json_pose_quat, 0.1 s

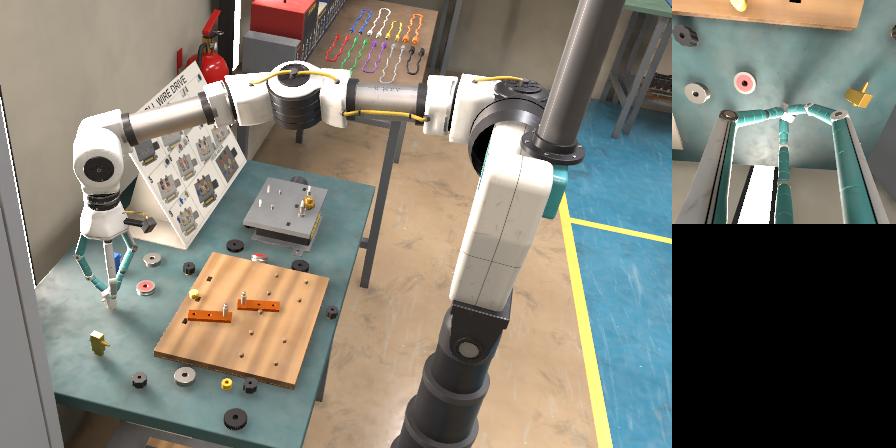R 673 62 50, 0 0 -100, 34 94 0, 8, tips 0 -7 199, 11 6 199, -10 6 199. Camera 86 879 918, 17 -80 -57, -95 -29 12
{"arm": {"position": [0.673, 0.062, 0.050], "rotation": [0.002, 0.174, 0.985, -0.002], "gripper": 0.008, "thumb": [0.000, -0.007, 0.199], "index": [0.011, 0.006, 0.199], "middle": [-0.010, 0.006, 0.199]}}

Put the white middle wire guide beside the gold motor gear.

{"arm": {"gripper": 0.000, "thumb": [0.000, 0.003, 0.195], "index": [-0.004, -0.002, 0.193], "middle": [0.004, -0.002, 0.193]}}
